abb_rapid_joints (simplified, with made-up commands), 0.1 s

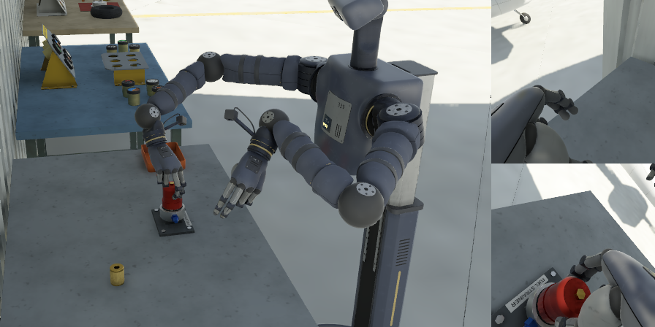R joints 89 41 -104 80 129 -64 -79, 541 -161 105, 0 0 -100, -24 97 0, 45, tips 15 16 124, 24 77 126, 6 77 125, -10 43 56, -22 42 51. L joints 75 45 -69 128 41 -115 134, 518 192 239, 40 -22 -89, -49 -87 0, 64, tips 15 -7 125, 24 -87 126, 6 -86 125, -10 -40 66, -21 -39 60. Torso joints 747. Base. Camera 1007 1440 962, -36 -83 -42, -92 38 4
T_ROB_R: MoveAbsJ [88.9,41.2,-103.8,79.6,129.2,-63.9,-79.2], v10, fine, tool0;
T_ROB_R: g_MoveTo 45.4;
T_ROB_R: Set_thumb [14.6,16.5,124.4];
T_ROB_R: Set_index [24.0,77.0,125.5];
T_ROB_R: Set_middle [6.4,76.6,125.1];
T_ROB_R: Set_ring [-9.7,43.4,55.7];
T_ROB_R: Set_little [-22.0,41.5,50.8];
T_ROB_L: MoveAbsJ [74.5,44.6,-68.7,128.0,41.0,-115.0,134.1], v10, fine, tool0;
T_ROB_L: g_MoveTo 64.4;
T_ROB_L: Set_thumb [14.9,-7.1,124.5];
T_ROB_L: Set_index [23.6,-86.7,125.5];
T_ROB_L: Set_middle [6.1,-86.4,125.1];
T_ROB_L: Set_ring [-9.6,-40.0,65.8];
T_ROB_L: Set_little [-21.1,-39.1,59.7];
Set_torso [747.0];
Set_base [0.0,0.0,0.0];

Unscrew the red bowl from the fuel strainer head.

T_ROB_R: MoveAbsJ [87.8,32.1,-101.8,67.1,130.1,-83.7,-103.0], v500, fine, tool0;
T_ROB_R: g_MoveTo 30.2;
T_ROB_R: Set_thumb [17.6,50.5,114.4];
T_ROB_R: Set_index [22.2,61.6,122.5];
T_ROB_R: Set_middle [6.4,60.6,120.1];
T_ROB_R: Set_ring [-9.8,43.7,55.5];
T_ROB_R: Set_little [-21.3,40.8,51.6];
T_ROB_L: MoveAbsJ [74.7,44.7,-68.5,128.1,41.3,-115.2,134.1], v20, fine, tool0;
T_ROB_L: g_MoveTo 64.5;
T_ROB_L: Set_thumb [15.2,-7.5,124.3];
T_ROB_L: Set_index [23.6,-86.9,125.5];
T_ROB_L: Set_middle [6.0,-86.8,125.7];
T_ROB_L: Set_ring [-9.7,-40.0,65.5];
T_ROB_L: Set_little [-20.9,-39.1,59.8];
Set_torso [744.8];
